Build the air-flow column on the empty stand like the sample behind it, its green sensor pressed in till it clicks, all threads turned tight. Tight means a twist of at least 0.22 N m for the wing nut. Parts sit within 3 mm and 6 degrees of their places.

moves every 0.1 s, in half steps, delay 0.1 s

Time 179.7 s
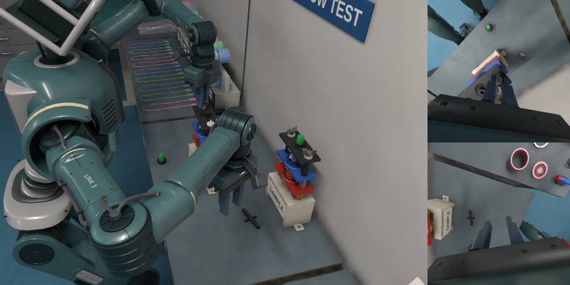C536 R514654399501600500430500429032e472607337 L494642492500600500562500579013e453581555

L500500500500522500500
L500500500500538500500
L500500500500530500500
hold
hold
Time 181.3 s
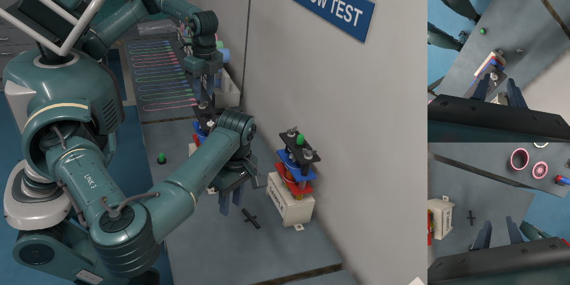C536 R514654399501600500430500429032e472607337 L495635496500600500573500568042e452580557

L523520579500484500500
L518554561500490500500
L512580539500494500500
L508596526
L505602520e505540514
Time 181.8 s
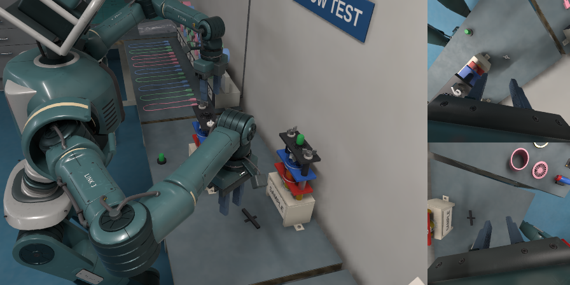C536 R514654399501600500430500429032e472607337 L500647512500600499566500575048e447587566

L505604518e507538510
L505604520
L505604520
L505602520
L505590518
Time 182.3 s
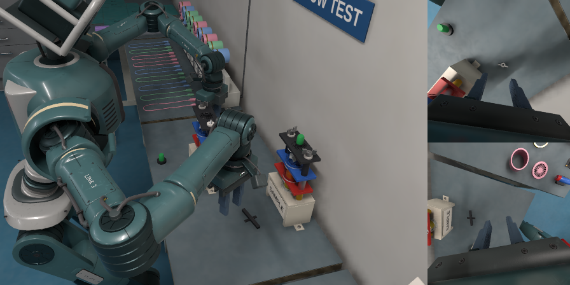C536 R514654399501600500430500429032e472607337 L501676517500600499566501575048e449599569

L505576514
L503554510
L502532506
L502514502
hold
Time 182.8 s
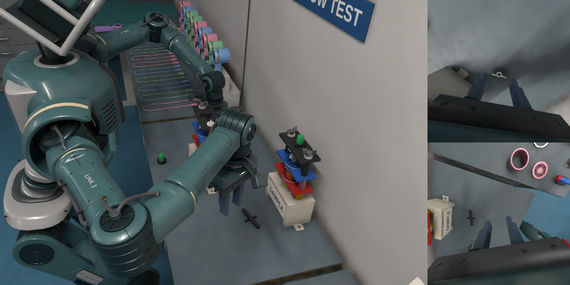C536 R514654399501600500430500429032e472607337 L502691520500600499566501575048e451608569

hold
hold
L500508500
L500516500
L500528500
L500536500500502500500
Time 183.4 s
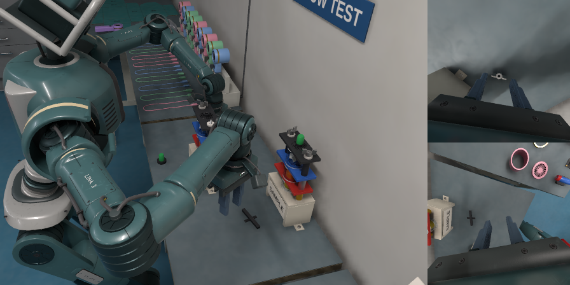C536 R514654399501600500430500429032e472607337 L502694520500600499566500575048e451609569

L500532500
L500520500e504502496
hold
hold
hold
